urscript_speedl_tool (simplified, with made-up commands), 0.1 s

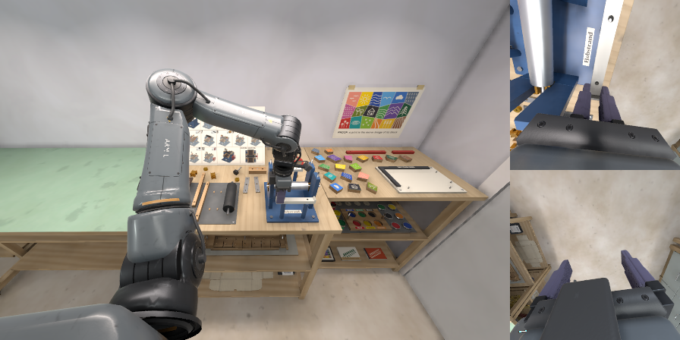R 298 343 -384, 0 100 0, 12 0 -99, 94. L 94 479 471, 0 100 0, 1 0 -100, 19. Base. Head 83 36. Camera 603, 0 59 80, 100 0 0

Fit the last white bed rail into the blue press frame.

right: speedl(in_tool([0.000, 0.000, 0.000, 0.00, 0.00, 0.00]), a=5)
right: rq_move(0)
left: speedl(in_tool([-0.001, 0.000, 0.032, 0.00, 0.00, 0.00]), a=5)
left: rq_move(255)
set_base([0.000, 0.000, 0.00])
set_head([0.00, 0.00])
